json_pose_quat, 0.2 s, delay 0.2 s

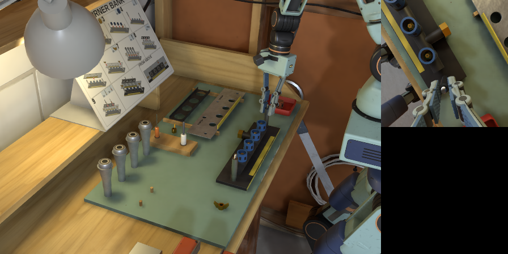R 353 -96 98, 4 13 -99, 96 -27 0, 15. Base. Camera 55 1199 835, 34 -78 -53, -91 -41 2
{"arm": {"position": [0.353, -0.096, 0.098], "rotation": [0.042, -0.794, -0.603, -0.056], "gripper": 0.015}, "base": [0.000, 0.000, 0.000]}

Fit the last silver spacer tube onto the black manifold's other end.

{"arm": {"gripper": 0.030}}
